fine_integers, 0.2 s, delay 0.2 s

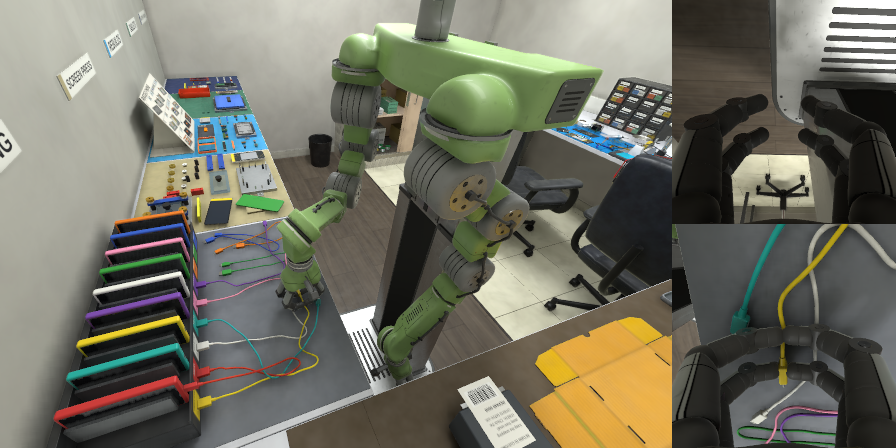R 315 68 831, 0 -4 -100, 99 15 0, 0, tips 18 -6 130, 18 6 130, -18 9 129, -18 -11 130. L 17 198 462, -27 0 -96, 0 -100 0, 30, tips 18 23 147, 18 -23 147, -18 -23 147, -18 23 147. Base. Camera 424 553 1495, -29 -72 -63, -94 34 4
31499,6759,83063,20311,23599,-396,0,1767,-626,13002,1842,585,13022,-1842,859,12870,-1842,-1129,12961,1747,19754,46248,31131,42,-4209,3006,1842,2324,14672,1842,-2282,14680,-1842,-2281,14680,-1842,2305,14657,0,0,0

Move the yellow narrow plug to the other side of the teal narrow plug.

31501,6757,82291,20296,23582,-408,7,1809,1080,11647,1842,-1968,10852,-1842,-1455,11157,-1842,1310,11098,1758,19777,46236,31125,39,-4230,3032,1842,2330,14595,1842,-2314,14689,-1842,-2314,14689,-1842,2294,14712,-3,1,-1
